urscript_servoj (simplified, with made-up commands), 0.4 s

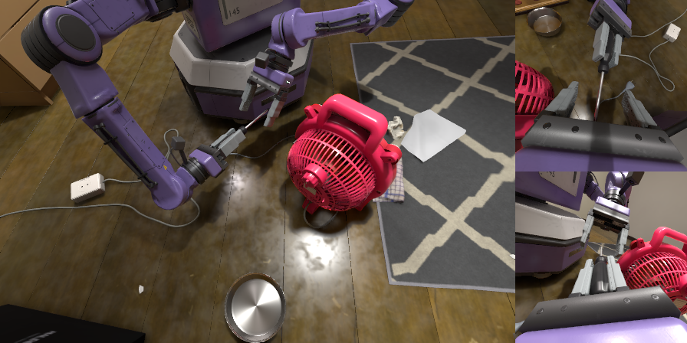R joints 113 43 9 90 69 -113 37, 403 -225 217, -28 96 1, 83 24 50, 25. L joints 66 20 100 117 35 73 2, 379 -147 228, 19 -64 -75, -96 -29 0, 80. Torso joints 25. Camera 807 -334 720, -48 18 -86, 50 86 -10
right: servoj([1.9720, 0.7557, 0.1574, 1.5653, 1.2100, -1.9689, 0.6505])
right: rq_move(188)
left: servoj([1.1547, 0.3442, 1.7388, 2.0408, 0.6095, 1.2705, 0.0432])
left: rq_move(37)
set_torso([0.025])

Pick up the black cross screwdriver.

right: servoj([1.9368, 0.7872, 0.2161, 1.5330, 1.1663, -1.9616, 0.2201])
right: rq_move(255)
left: servoj([1.2800, 0.3428, 1.7399, 2.0998, 0.5241, 1.5891, 0.3136])
